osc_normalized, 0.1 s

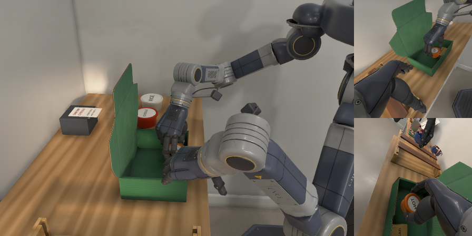R 489 73 112, 0 0 -100, 37 93 0, 43, tips 15 12 124, 24 69 126, 7 71 126, -10 43 56, -22 42 51. L 430 283 191, -17 -30 -94, -87 49 0, 96, tips 15 12 123, 21 -106 124, 4 -106 125, -13 -107 122, -28 -104 102. Base. Camera 458 761 608, 4 -87 -48, -100 -5 2

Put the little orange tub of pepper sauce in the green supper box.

[0.000, 0.004, -0.008, 0.000, 0.000, 0.000, 0.40, 0.000, 0.000, 0.000, 0.000, 0.000, 0.000, 0.000, 0.000, 0.000, 0.000, 0.000, 0.000, 0.000, 0.000, 0.000, 0.000, 0.000, 0.000, 0.000, 0.000, 0.000, -1.00, 0.000, 0.000, 0.000, 0.000, 0.000, 0.000, 0.000, 0.000, 0.000, 0.000, 0.000, 0.000, 0.000, 0.000, 0.000, 0.000, 0.000, 0.000]
